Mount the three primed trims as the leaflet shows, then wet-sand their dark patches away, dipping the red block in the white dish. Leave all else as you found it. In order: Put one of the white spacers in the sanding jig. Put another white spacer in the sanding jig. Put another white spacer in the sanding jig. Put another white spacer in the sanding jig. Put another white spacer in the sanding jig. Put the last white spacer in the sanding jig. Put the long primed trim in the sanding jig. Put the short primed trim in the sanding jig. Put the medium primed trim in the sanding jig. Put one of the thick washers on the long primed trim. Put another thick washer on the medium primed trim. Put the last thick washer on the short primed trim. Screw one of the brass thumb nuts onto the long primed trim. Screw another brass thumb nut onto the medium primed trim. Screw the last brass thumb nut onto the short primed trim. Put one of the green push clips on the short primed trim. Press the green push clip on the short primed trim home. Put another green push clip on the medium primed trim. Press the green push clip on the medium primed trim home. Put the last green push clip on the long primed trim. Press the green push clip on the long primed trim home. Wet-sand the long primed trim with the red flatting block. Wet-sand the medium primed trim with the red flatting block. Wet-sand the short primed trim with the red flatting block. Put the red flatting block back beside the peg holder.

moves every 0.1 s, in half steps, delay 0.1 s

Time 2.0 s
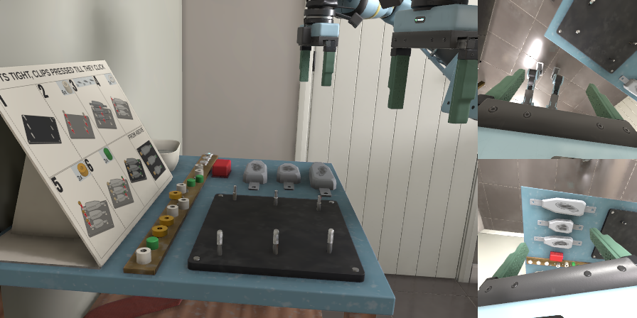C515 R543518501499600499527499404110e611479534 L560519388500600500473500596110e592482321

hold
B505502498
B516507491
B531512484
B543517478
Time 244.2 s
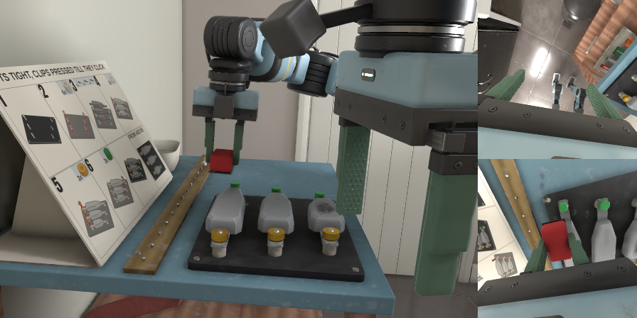C515 R492550439495600500600505492037e541513498 L526532319500600500484500599110e575498264

R471508599500500507500
R471508599503500508500
R465506598503500508500
R462504598501500509500
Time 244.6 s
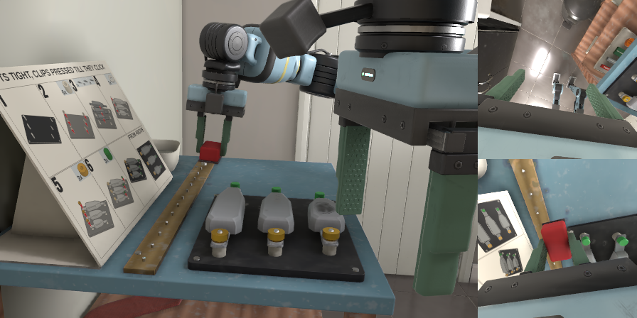C515 R484552464489599501599511492037e551516510 L526532319500600500484500599110e575497264

R459504596500500507500
R452506593500500507500
R447506589501500509500e498496501
R439504585503500508500e488492489
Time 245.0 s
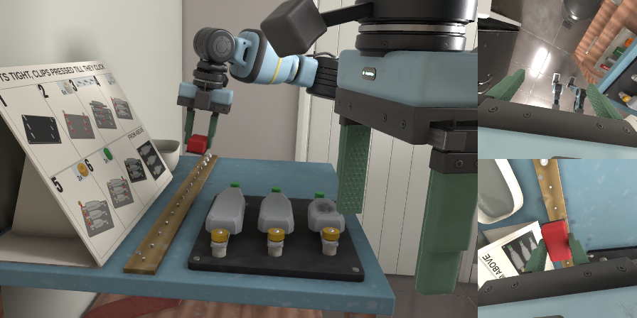C515 R476553483484599500598516492037e554517512 L526532319500600500484500599110e575497264

R433500579503500508500
R427500571500500507500
R433502558502500506500
R440502543502500506500
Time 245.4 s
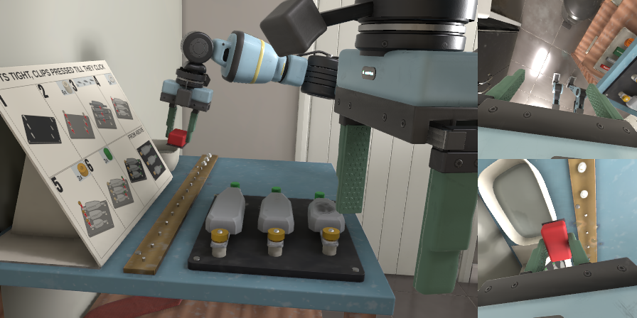C515 R460554502479598500597521492037e546516504 L526532319500600500484500599110e575498264

R447500536
R459498528
R469498519502502503500
R479498512
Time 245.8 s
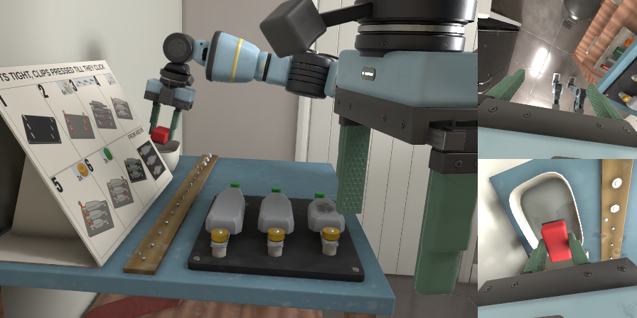C515 R450554510477597500597523492037e536513490 L526532319500600500484500599110e575498264

R491498504501500502500
hold
hold
R499500498
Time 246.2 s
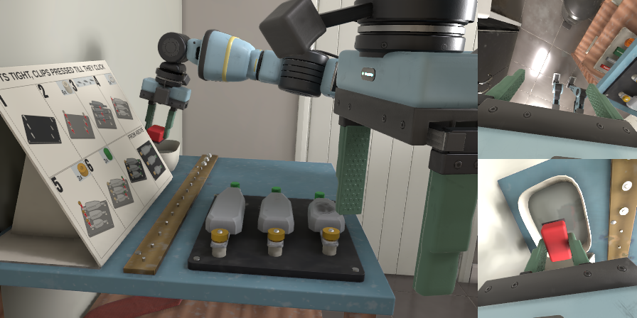C515 R448554511476597501597524492037e534512487 L526532319500600500484500599110e575498264

hold
hold
R498516501
R499534503
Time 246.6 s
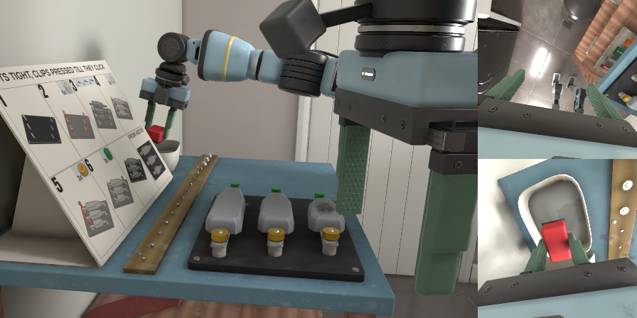C515 R448554511476597501597524492037e534512486 L526532319500600500484500599110e575498264

R499554503
R498562501
R500552500
R500534500
